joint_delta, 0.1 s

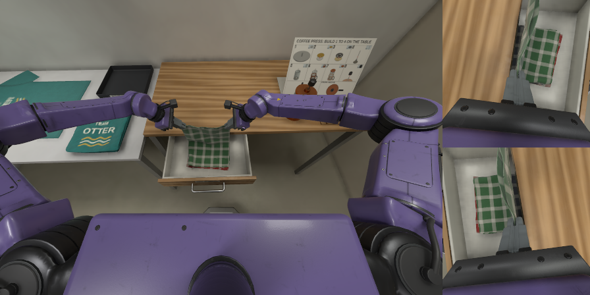R joints 97 37 66 101 88 44 -49, 523 -31 963, 17 51 -85, 98 3 21, 3. L joints 114 55 45 107 109 41 -73, 519 181 970, 19 -50 -85, -98 -3 -21, 3. Torso joints 823. Base. Head 0 62. Camera 114 0 1521, 47 0 -88, 0 -100 0

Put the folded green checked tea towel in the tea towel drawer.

R488495499487503493492497 L478490504485505487495498 B500500500
